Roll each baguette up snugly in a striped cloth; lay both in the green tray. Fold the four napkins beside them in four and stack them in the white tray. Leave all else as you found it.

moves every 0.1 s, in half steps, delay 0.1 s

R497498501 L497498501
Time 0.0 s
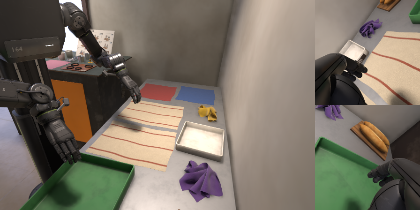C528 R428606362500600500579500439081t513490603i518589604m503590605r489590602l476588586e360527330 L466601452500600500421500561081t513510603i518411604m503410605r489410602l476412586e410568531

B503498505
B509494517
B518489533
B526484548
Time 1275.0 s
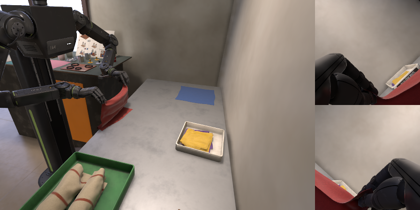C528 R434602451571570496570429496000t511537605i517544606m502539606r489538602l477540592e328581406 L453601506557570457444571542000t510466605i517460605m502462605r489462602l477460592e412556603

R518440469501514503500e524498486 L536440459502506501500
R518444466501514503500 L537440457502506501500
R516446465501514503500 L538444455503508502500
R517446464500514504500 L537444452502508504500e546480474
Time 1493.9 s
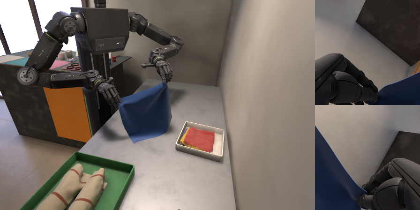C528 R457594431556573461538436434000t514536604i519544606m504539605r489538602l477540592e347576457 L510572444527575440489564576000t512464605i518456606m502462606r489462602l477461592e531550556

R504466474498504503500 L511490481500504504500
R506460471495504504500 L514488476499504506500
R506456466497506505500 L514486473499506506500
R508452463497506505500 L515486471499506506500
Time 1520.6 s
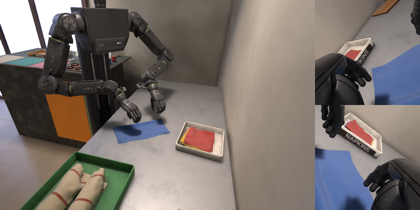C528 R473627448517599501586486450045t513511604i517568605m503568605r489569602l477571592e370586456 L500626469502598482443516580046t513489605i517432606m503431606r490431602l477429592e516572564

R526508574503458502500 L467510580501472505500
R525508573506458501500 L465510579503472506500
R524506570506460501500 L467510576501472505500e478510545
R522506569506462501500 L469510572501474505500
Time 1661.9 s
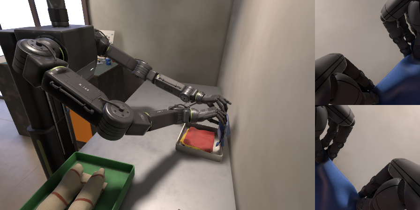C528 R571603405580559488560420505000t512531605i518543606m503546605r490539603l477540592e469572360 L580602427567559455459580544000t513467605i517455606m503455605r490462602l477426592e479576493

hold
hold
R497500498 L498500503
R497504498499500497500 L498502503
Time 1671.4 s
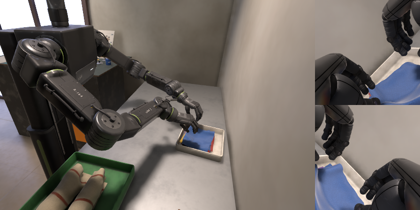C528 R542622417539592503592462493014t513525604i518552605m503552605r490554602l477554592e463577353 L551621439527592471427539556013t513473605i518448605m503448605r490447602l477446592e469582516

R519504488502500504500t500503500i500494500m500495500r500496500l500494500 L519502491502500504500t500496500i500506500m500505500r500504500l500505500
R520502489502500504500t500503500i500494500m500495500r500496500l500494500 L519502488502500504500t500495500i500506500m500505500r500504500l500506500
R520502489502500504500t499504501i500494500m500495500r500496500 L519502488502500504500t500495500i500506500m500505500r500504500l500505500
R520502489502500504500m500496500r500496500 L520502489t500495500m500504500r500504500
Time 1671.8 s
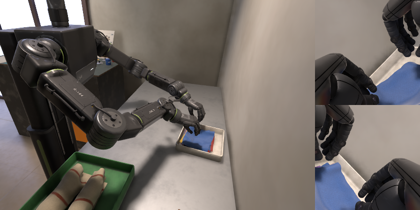C528 R546623415537593504593464492004t513529604i518545606m503546605r490549602l477547592e464576354 L555622437525593472426537557001t513468605i518454606m503454605r490452602l477453592e472580513

R520502489t500505500r500496500 L520502489502500504500t500496499i500504499m500501500r500505500
R519504488502500504500t500505500r500496500 L518504490501498505500t501489496i499507498m500503499
R516508489501500505500t501509497i500497499m500498499 L517508491t500495498i500503499m500502499
R512514491501502505500 L511514493501500505500t501495499
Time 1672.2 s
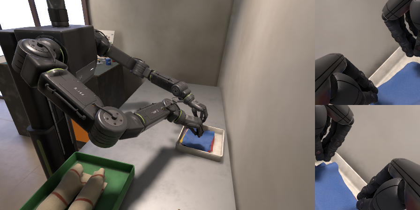C528 R550623413535594505594466492000t512532605i518541605m503542605r490544602l477544592e465575355 L558623435522594473425534557000t512465605i518458606m503457605r490457602l477456592e475578508

R505520496501500505500t501504499i500499500m500499500 L506518497503500506500
R498524499501500505500t501505499i499498500m500499500 L497522498503500506500
R491526504503500506500 L489524503503500506500t501497499i499503499m500501500
R484524504503500506500t501504498i500498499m500500499e500504507 L483524506
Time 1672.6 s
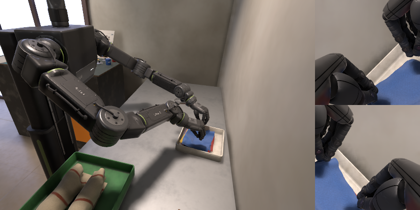C528 R551626412532595506595469491000t512534605i518542605m503541605r490542602l477544592e465575356 L560626435519595474424531557000t512464605i518457606m503458605r490458602l477456592e477577505

R480522507e500504504 L479524508501500505500i499503499
R477522507501500505500t501505498i500497499m500499499 L477524507501500505500
R477522507501500505500 L477524507503500506500
R479524508503500506500 L478522506503500506500
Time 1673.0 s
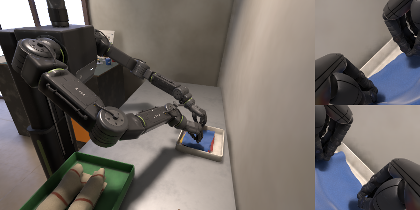C528 R548631413528596507596472491000t512535604i518542605m503541605r490542602l477544592e465576356 L557631436516595475423528557000t512465605i518457606m503458605r490458602l477456592e475579505

R483522506503500506500t501504499 L480522507t502486495i499510496m501503498r500504500l500504500
R485520505 L485518505502500504500t503478490i498514494m501506497
R489514503 L489514503t503476488i498516493r500503500
L493506500501500503500m500506497
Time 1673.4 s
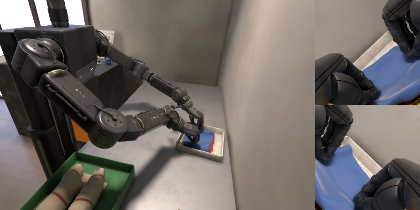C528 R546635414525596509597476490000t512535604i518542605m503541605r490542602l477544592e464578357 L554635437513596476422525558000t512462604i519458605m504459605r490461602l476459592e474580506

L496502500t503481490i496511494
Li497511494
Rt501508497i499492497m500497499r500496500l500496500 L497498501
Rt502516493i498487494m501495498
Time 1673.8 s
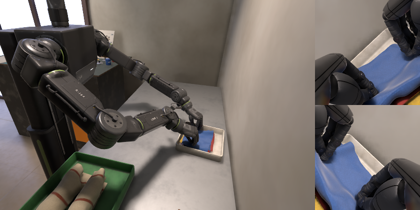C528 R545636415525597509597476490000t512535604i518542605m503541605r490542602l477544592e464578357 L554636437512597477422524558000t511458603i518461604m503458605r490462602l476460592e474580506

Rt503523489i498484493m501493497
R498496499501500503500 L497496501
R498494499i496488494 L498492499502500501500
R501488498501500505500i497488494 L498486499502500504500
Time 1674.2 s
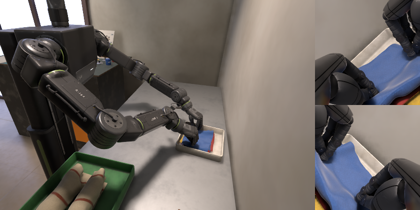C528 R545636415524597509597477490000t511539603i518538604m503541605r490538602l477540592e464578357 L554636437512597477422524558000t511458602i518462604m503458605r490462602l476460592e474580506

R501480498503500506500t503505499i499499500m500498499r500504500l500504500 L498480499503500506500
R500476500504500509500t501498501i500502501m500501500 L496476500503500511500
R495476501505500512500t501497500i500503501 L493476500505500512500
R488482505505500515500t501498500i501502501 L489480503505500515500
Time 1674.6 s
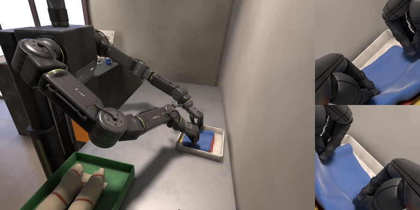C528 R545633414521597510598480490000t510538603i518540605m503542606r490541602l477543592e465577356 L554633437509597478421520558000t511458602i518462604m503458605r490462602l476460592e475579506

R483490506505500515500t501500499i501500500 L484490504506500513500
R482500508505500512500t501502499 L480502507506500513500
R482512508504500509500 L483512506504500509500
R485520505503500506500 L485518505503500506500
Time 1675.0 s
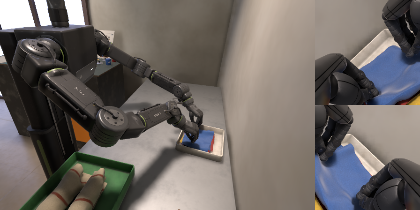C528 R543632415513598513599488490000t511537603i519541605m503542605r490542602l477544592e465575355 L552632438501598481420512559000t511458602i518462604m503458605r490462602l476460592e476577507

R489524503 L489522503
R492522502 L492522502501500503500
R495516501 L495518501
R496512500t500501500 L496512500
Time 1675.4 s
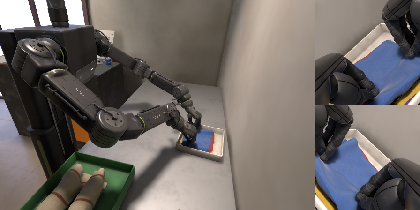C528 R541635416510598514599491489000t511537603i519541605m503542605r490542602l477544592e465577356 L550635438498598482420509559000t511458602i518462604m503458605r490462602l476460592e476578506

Rt502509497i498492497m500495499r500496500l500496500
Rt503517492i497487494m500493497
Rt503519490i497486493m501492496 L497498501
Rt504518491
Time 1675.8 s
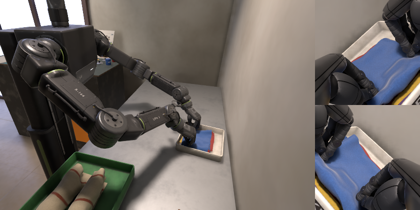C528 R541637416510598514599491489000t511539602i518539604m502541606r490540602l476541592e464577356 L550637438497598482420509559000t511458602i518462604m503458605r490462602l476460592e475578506

hold
Rt506518492 L497498501
hold
R497500501 L497502501
R497504501i499488494 L497504501
R497506501 L497506501
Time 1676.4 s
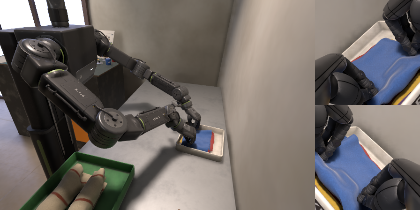C528 R541637416510598514599491489000t510541602i517538604m502542606r490538602l477540592e464577356 L550637439498598482420508559000t511458602i518462604m503458605r490462602l476460592e475578506

R500506500t505517491 L498506499
hold
Ri498489494m502492496
Rt505517491
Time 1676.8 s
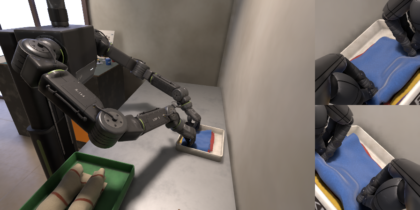C528 R541638416510598514599491490000t510541602i518537604m502542606r490538602l477540592e464578357 L550638438497598482420508559000t511458602i518462604m503458605r490462602l476460592e475579505

R497500501
hold
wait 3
R498494499 L497494501
R498490499e506490497 L497488501
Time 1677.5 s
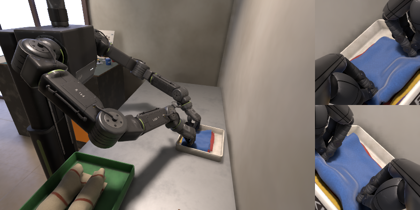C528 R541638416510598514599491489000t511541602i518537604m504542606r490538602l477540592e464578357 L550638438498598482420508559000t511458602i518462604m503458605r490462602l476460592e475579505

R498478499m500491495 L497478501
R497470501 L497470501
R499460502 L497462501
R500456500 L498456499499500497500
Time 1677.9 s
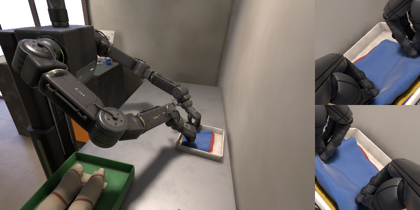C528 R541635416510598514599491489000t511541602i518537604m506543606r490538602l477540592e465576356 L550635439498598482419508559000t511458602i518462604m503458605r490462602l476460592e476578506

R503456499499500497500 L501454498498500496500
R506458497497500494500 L505456496497500494500
R510460494496500491500t502506497i499498499m498496497r500504500l500504500 L510460494496500491500
R513464494495500488500t501500500i500502501m497498499 L513464494497500489500t504487494i498507497m501505497r500498500
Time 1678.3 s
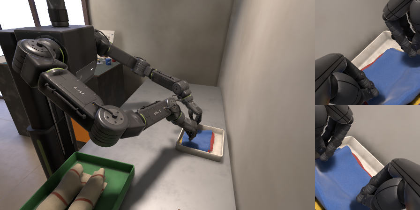C528 R542628416512598513599489489000t511541602i518537604m506543606r490538602l477540592e466574354 L551628438500598481420511558000t511458602i518462604m503458605r490462602l476460592e476576509

R512472495496500491500t500498500i501502501m498499499 L510472494496500491500t503493497i499503499m501504498r500496500l500496500
R509482496497500494500i501501501 L508480495497500494500t502500500i501500500m500502499
R504488498t501497500i501502500 Lt501503500i502499500m500501500
R501494498499500497500t500498500m500499500 L501494498499500497500t501504500i501498500
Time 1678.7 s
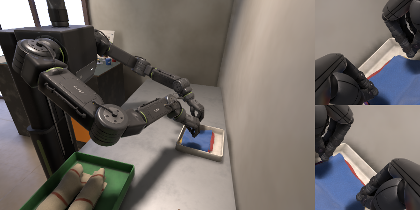C528 R544624415517598511598484490000t510539602i519539605m503543606r490542602l477544592e466572353 L553623437505598479420516558000t511459603i519460605m503458605r490458602l477457592e477575509

Ri501502501 Lt500502500
Lt501500500i501498501
Lt501499500
Lt500499500
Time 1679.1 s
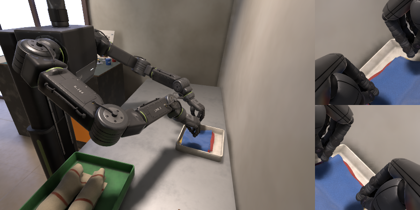C528 R544623415518598511598483490000t510539602i519539605m503543606r490542602l477544592e466572353 L553623437506598479420517558000t511461602i519460605m503458606r490458602l476456592e477575509

Rt500499500 Lt500500499
Lt500501500
R497498501 Lm500501500
Ri501502500 Lt499500500
R491494499t499489503i502510503m499509502r499509503l498508502 L500500500499500497500
R484490495499500497500t499467504i502531504m497530504r498530504l496525501 L506500497499500495500
R473482491498498496500t499454501i501547500m500543500r499540501l499539495 L515502495498500492500
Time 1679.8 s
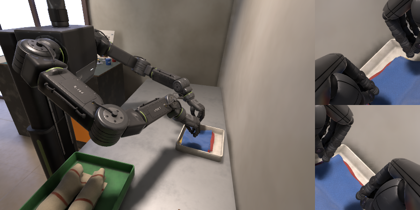C528 R544623415518598511598483490001t510533603i521545606m502548608r489548604l475549594e466572353 L553623437506598479421517558000t511461602i520459605m503458606r490458602l476456592e477575509

R461476484496498495500t501462498i499537497m501533498r501532498e487488467 L524504491498500487500
R451470480496496495500t502478496i498521495l502515495 L530506488497500485500
R448466478496496495500t502492498i498508497m501508497r501509497l502507496 L535508488498498480500
R445464479496496495500m501504498 L536508486498498480500
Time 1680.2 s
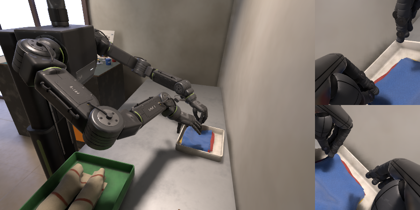C528 R538619412521597510598480492081t511490603i520587605m502587607r489586604l475584588e464571348 L558624436513597478422524558000t511461602i520459605m503458606r490458602l476456592e477576506

R443464478494496494500i499503499 L535510488498498480500t500500499
R442466477494496494500t501500500l500503498 L530512488497498485500
R441470474496496495500r500501500 L524516491498498487500
R440474472496496495500i499501500 L515522495i501499500
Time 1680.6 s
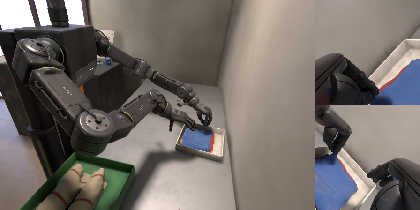C528 R529613408524597507597476494081t512489603i519589604m503590606r489590602l477585587e460569341 L565626433522595477424532557000t511461602i520459605m503458606r490458602l476456592e478576500

R441478470e470484457 L506526497
R441480470495498497500 L502528501
R441480470495498497500 L500528500
R441480470495498497500 L499526502
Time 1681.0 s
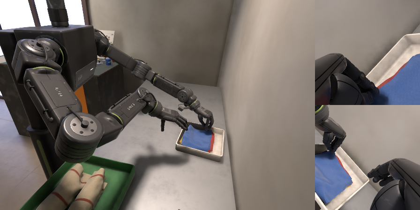C528 R519609403526596506596474496081t512489603i518589604m503590606r489590602l477585587e454567333 L567631433525594477425534557000t511462602i520461604m503458606r490458602l476456592e478577496

R444482469497498498500 L497524501
R447484471498498496500 L497520501t500499500i500499500m500501499r500503500l500502500
R452486474498498496500 L496518502t501492497i499504498m500503498r500504500l501504500
R455488478498498496500 L497514501t503483493i498508496m501505497
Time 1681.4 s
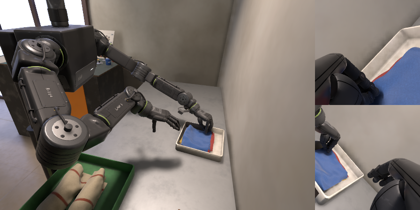C528 R510606398528596504596472498081t512489603i518589604m503590606r489590602l477586587e448565327 L567635433525594477425534557000t510462602i519462604m503458606r489459602l476457592e478578493

R458490480498498496500 L496512500t504480491i498509496m501507497
R465492484 L497510501i497506497
R475494488 Li498507497l500501500
R485496494498500499500 L496504502i501508496
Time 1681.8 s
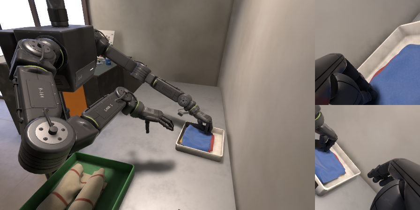C528 R504605395530595504595470499081t512489603i518589604m503590606r489590602l477586587e442564322 L567638433525594477425534557000t508459602i515465603m501457606r490462602l477460592e478578490

hold
R497498501 Lt507482492i500508496m503509495
hold
hold
Li499508496
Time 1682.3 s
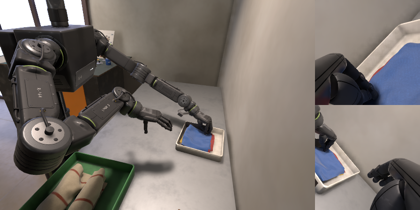C528 R503605394531595503595469500081t512489603i518589604m503590606r489590602l477586587e441563321 L567638433525594477425534557000t510457602i518465603m502457606r490462602l477461592e478578489

hold
hold
L495496501
hold
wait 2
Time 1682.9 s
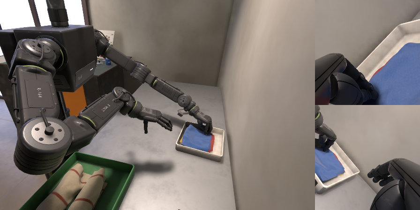C528 R503605394531595503595469500081t512489603i518589604m503590606r489590602l477587586e441563321 L567638433525594477425534557000t510457602i517465603m502457606r490462602l477461592e478578490

hold
Rt501501501
hold
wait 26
L496500502
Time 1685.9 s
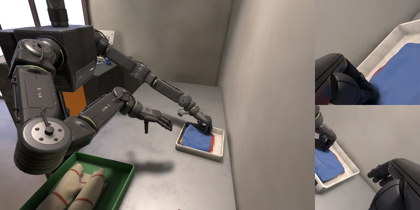C528 R503605394531595503595469500081t513490603i518589604m503590606r489590602l477587586e441563321 L567638433525594477425534557000t510457602i517465603m502457606r490462602l477461592e478578490

L496502502
L495504501
hold
L496502500
